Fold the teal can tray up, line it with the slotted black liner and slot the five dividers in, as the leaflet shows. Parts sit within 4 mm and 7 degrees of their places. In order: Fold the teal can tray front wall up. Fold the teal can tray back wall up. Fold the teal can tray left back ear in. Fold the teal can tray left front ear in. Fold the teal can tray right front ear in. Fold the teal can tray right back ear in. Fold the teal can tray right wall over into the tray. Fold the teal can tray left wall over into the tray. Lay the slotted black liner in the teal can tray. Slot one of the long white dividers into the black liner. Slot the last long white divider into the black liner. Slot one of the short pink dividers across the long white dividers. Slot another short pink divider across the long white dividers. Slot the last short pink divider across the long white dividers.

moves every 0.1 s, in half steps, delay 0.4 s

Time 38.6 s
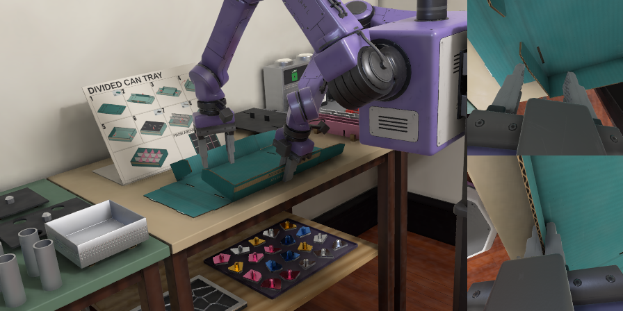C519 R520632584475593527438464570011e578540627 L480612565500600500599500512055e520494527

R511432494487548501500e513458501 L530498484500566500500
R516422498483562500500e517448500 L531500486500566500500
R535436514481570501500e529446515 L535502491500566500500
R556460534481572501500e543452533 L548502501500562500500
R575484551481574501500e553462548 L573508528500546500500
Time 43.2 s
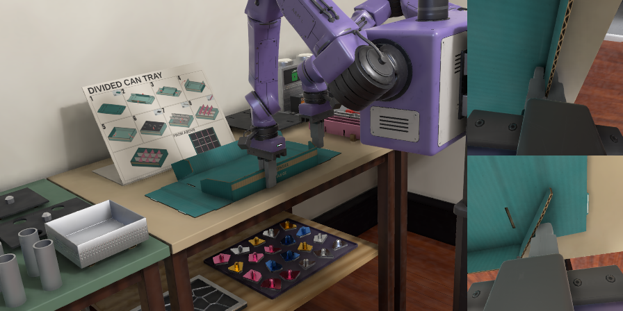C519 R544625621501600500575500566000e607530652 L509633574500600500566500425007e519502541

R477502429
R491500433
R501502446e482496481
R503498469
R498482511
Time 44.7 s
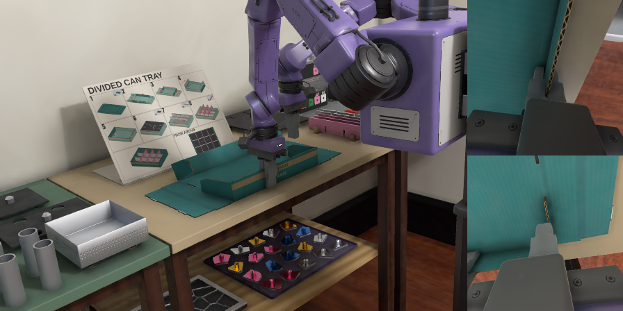C519 R529616625500600500575500566000e602531649 L509633574500600500566500425007e519502541

R448508612e465548486
R446508612e453552473
R451512607e445562463
R466528579
R484544547
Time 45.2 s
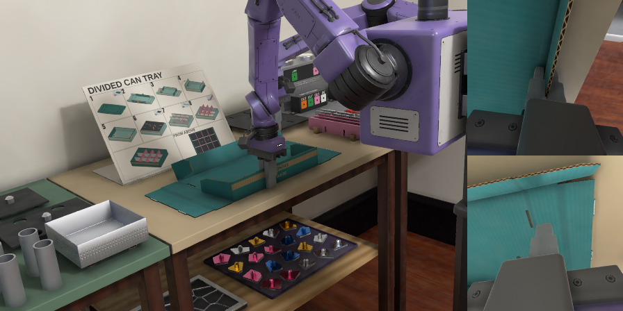C519 R518618650501600499575500566000e597541649 L509633574500600500566500425007e519502541

R494550519
R498542505
R503526497
R510510488
R529490470
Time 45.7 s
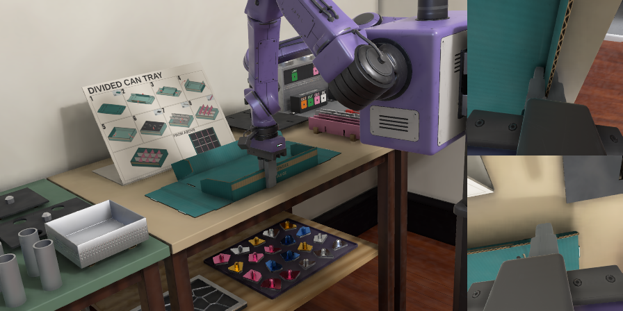C519 R511623668501600499575500566000e588553642 L509633574500600500566500425007e519502541

R544476447
R545466427e557434538
R530466416e535448519
R500472410e505466496
R474482409e474482478
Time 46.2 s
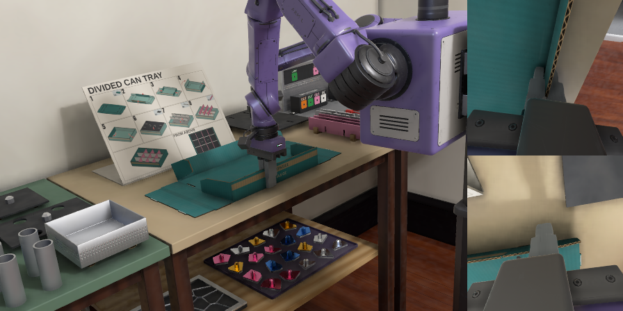C519 R514626665500600501575500566000e594547648 L509633574500600500566500425007e519502541

R455494421e457496465
R445504435e448510460
R437516453e444524453
R432522468e438542449
R430526484
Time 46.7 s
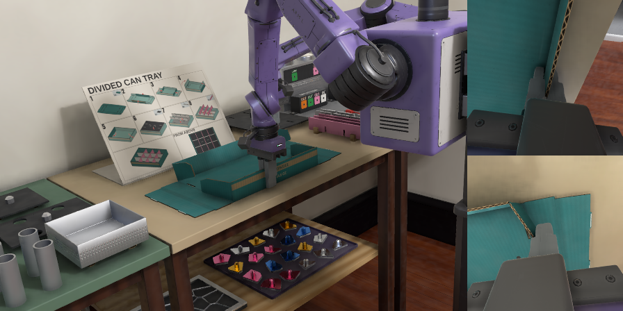C519 R517619645500600501575500566000e595539647 L509633574500600500566500425007e519502541

R431526498
R447522507
R471510507
R508478503
R542446499
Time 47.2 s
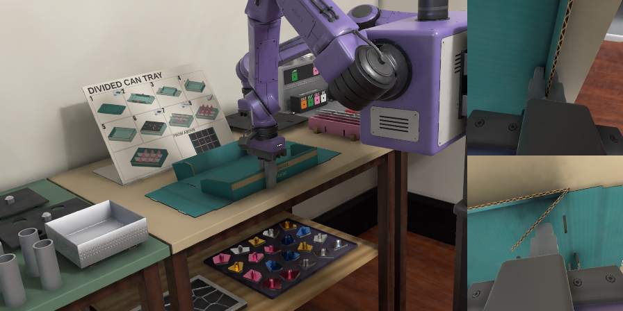C519 R503623637501600500575499566000e582548635 L509633574500600500566500425007e519502541

R569428508
R577430518e578424569
R557454519
hold
hold
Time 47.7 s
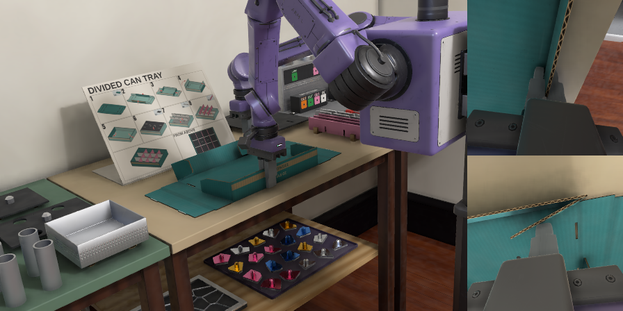C519 R503619637500600500575500566000e586542638 L509633574500600500566500425007e519502541

hold
R499502503
hold
hold
hold
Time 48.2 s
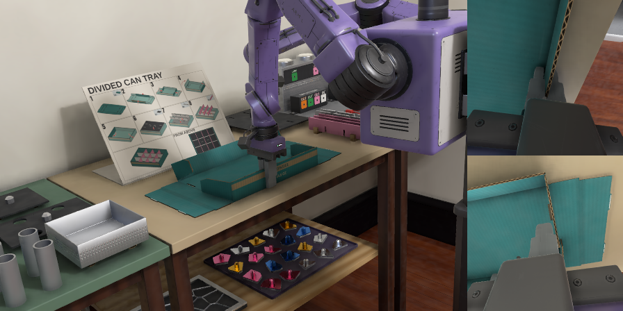C519 R512611639500600500575500566000e593536644 L509633574500600500566500425007e519502541

R512498515497500503500
R532496528494500507500
R564498538489500511500
R582504535486500514500e608494566
R564506523489500511500 Le513508518
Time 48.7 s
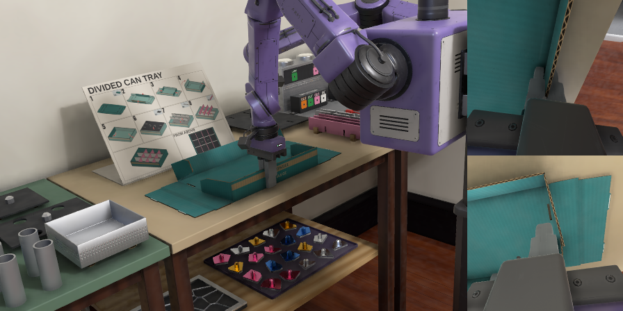C519 R513611640500600500575501566000e594536645 L509633574500600500566500425007e519502542

R532504511 Le526506529
Le534504534
Le534506534
Le534508534
Le534510534
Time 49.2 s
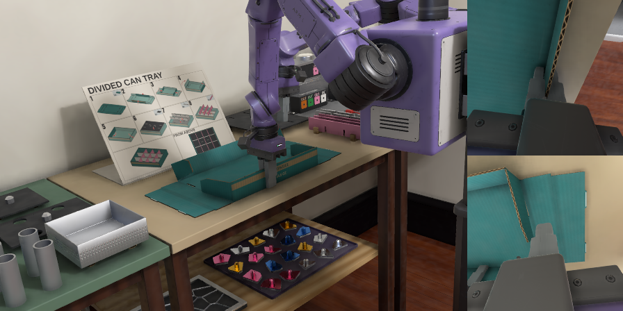C519 R526611646491599492574512566000e611534656 L510633574500600500566500425007e521502543

R504504500498500501500 Le534510532
R545516496494500507500 L498508501
R591528493488500513500 L498500501
R625536491483500517500e654526544 L498488501
R634540487480498520500e662542532 L500474500
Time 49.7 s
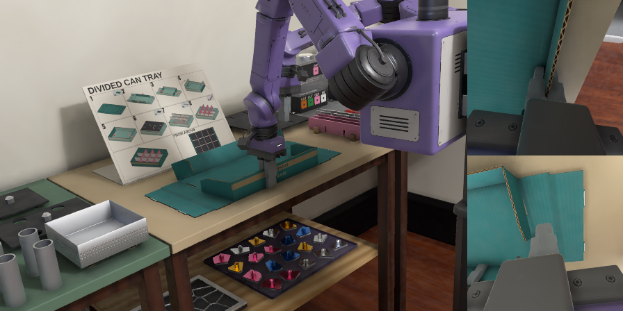C519 R527611646491599492574512566000e612534656 L510633574501600501566500425007e528501548

R621554482480498520500e655554518 L499462498
R603570478482500520500e630558504 L501462497
R566580477484500515500e579554500 L499470498
R531574480489500511500e539542500 L498480501
R504552481493500505500 L498490501
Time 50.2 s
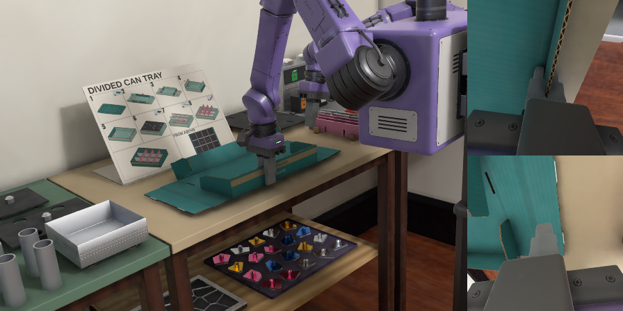C519 R551619644478596480571530564000e643540663 L509629575501600501566500425007e532499546

R489524483 L497498499498500501500
R483504483 L499500498
R483498483
R487494488499500503500 L501506497501500502500
R488490492497500503500 L502514499504500505500
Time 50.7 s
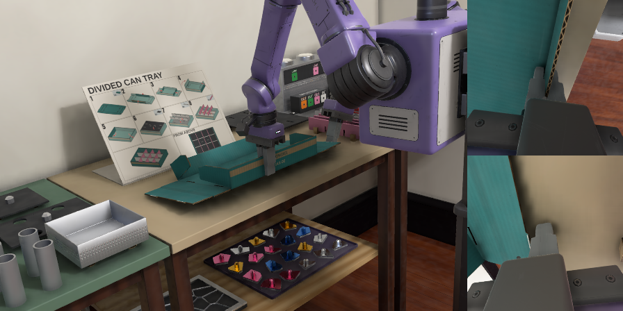C519 R559633639470592473569540561000e652549664 L509625575501600500566500425007e534496544

R491484493496500506500 L502524499507500508500
R490478491 L503532501511500511500
R488468485497500503500 L503540503514500514500
R482458481 L501542504514500514500
R474450476497498503500 L501530504510500509500
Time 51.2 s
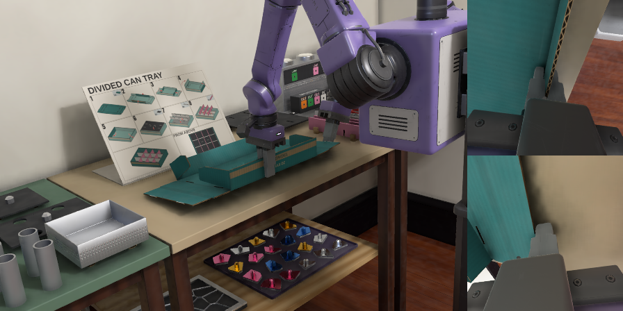C519 R556631637469591472568542560000e650548664 L509627574498600503567503425007e534496545

R468446472
R464448467497500503500e474484499
R460454464498500501500e463484499
R458464463499500498500
R459472464501500497500
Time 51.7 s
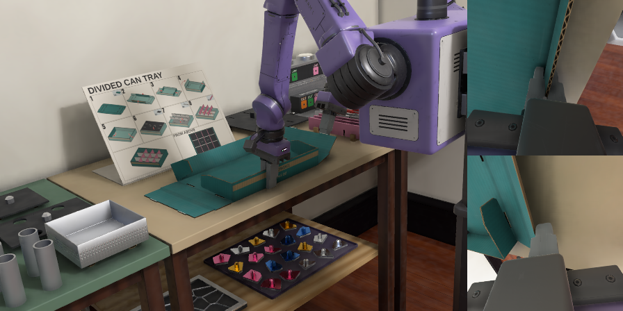C519 R552622633467590470567544560000e648544664 L509633574490599511566515426007e531499547

R465484470
R478494483
R504506505499500503500
R528516528
R546532542e557528504
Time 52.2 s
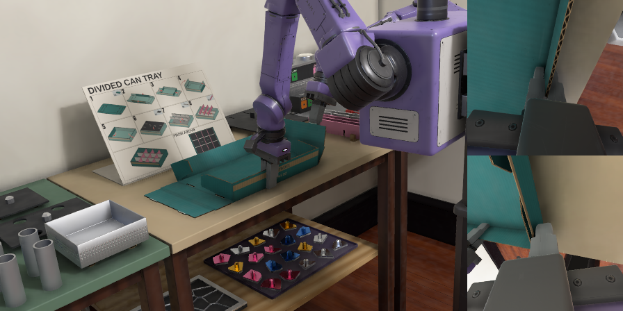C519 R544614625468590470567544560000e639540663 L509633574490599511566515426007e532499547

R553544548501500497500e555530503 L501506502501500502500
R551552545e545530500 L501502502507500508500
R544552541505500496500e536522499 L500500500516500515500
R532544539505500496500 L502498499522500519500
R518534542505500496500 L501498497523500521500
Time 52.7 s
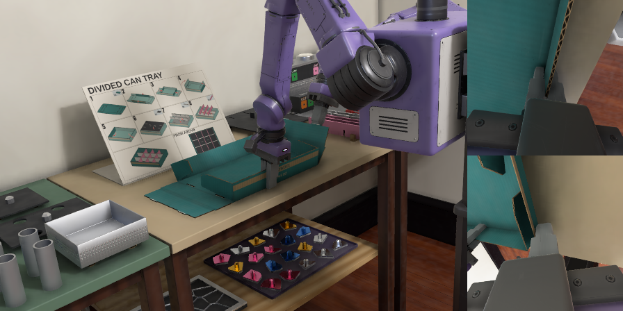C519 R550618631467590470567544560000e646543664 L509633574490599512566516426007e532499547

R494526547
R475520552 L501500497507500506520
R462512551 L501494497
R463508542 L502484495500500500540
R475504524 L508464488496500495540
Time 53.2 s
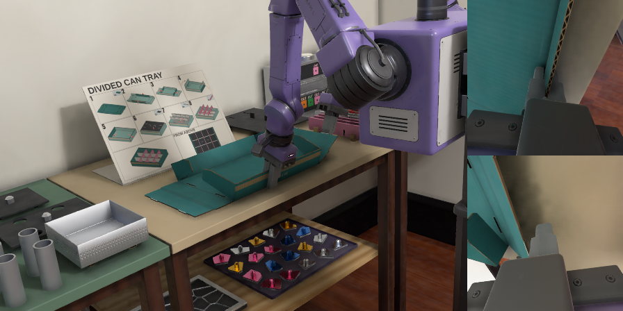C519 R556628641470591473568541561000e650547664 L510633574477594526562535430007e532499547

L507438489491500493540
L488406496487500488529
L466392500484500485500
L424416503480500482500e504476449
R498500501 L384452505480500482500e455506489
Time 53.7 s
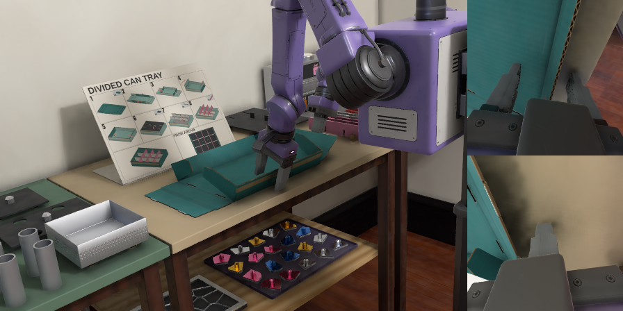C519 R549630649470591473568541561000e644548664 L510626574478594525563533430085e536494541

L358482503480500482500e418530516
L351494503481500484500
L363496501484500487500
L382494500485500489500
L414494499489500493500
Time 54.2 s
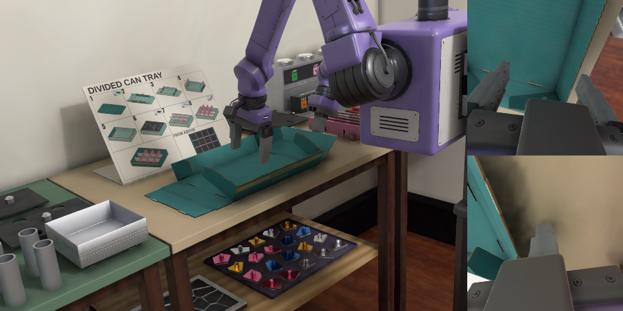C519 R549629649470591473568541561000e644548664 L492610574491599511566514426094e534490533

L441496501492500497500
L468500501
L487500501
L500500500500500500500
L502498499
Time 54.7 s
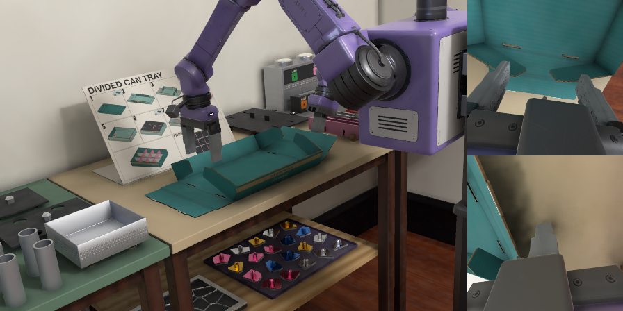C519 R549630649470591473568541561000e644548664 L467610574500600500566500425094e518499536

hold
hold
hold
R502500499
R504500499 L502498499
hold
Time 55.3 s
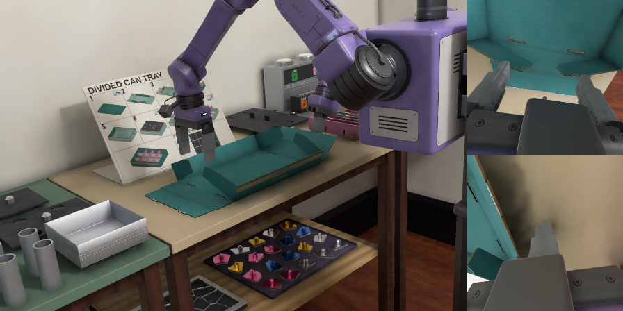C519 R549630649470591473568541561000e644548664 L466610574500600500566500425094e517500536

L502498499
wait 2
L499512498
L499524498
L502532499
L503534503500500500496
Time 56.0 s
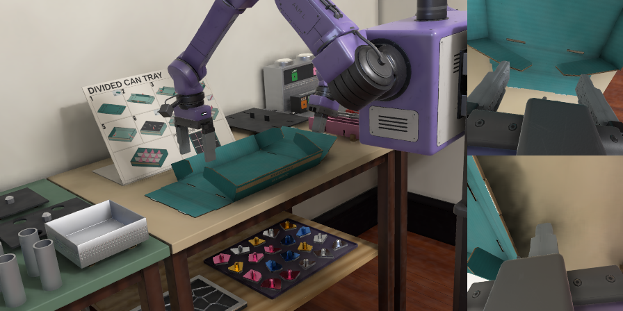C519 R550630649470591473568541561000e644548664 L466609574500600500566500425094e517500536

L507530506
L509528507500500500482
L512532508
L510534509500500500487
L509540507
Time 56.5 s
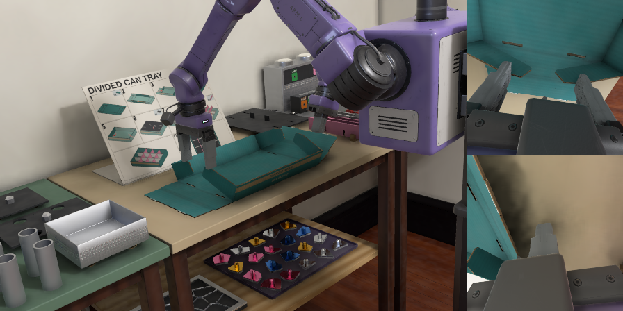C519 R550630649470591473568541561000e644548664 L466615574500600500566500425089e515502538

L507534508502500499494
R496502501499500498500 L504534505
hold
L499520503499500498500
hold
